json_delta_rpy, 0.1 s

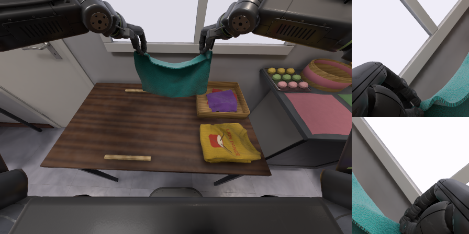R 611 -106 1113, 22 9 -97, 90 36 23, 0, tips 13 37 103, 17 43 105, 3 45 106, -10 38 102, -24 40 92. L 612 133 1113, 21 -10 -97, -89 39 -23, 2, tips 14 -32 104, 18 -46 106, 4 -47 105, -11 -40 103, -23 -41 92. Base. Head 0 54. Camera 127 0 1337, 59 0 -81, 0 -100 0

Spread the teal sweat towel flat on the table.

{"right": {"position": {"x": -0.1, "y": -0.2, "z": 0.6}}, "left": {"position": {"x": 0.1, "y": -0.4, "z": 0.6}, "grip": 0.00}}
